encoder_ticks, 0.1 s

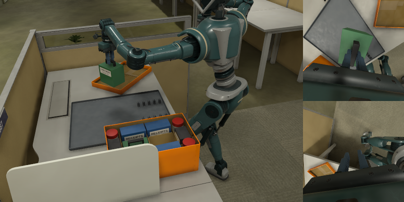R joints 129 76 -105 139 -67 98 -26, 275 -267 319, 1 0 -100, -100 0 -1, 26. L joints 94 75 -75 93 -89 108 18, 429 459 322, 2 1 -100, 0 -100 -1, 16. Torso joints 397. Base. Camera -725 1345 949, 59 -61 -53, -74 -67 -4
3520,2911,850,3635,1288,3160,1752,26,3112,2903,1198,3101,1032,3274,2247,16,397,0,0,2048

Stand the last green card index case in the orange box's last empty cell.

3520,2911,850,3636,1288,3160,1753,26,3113,2904,1199,3100,1032,3275,2248,10,397,0,0,2055
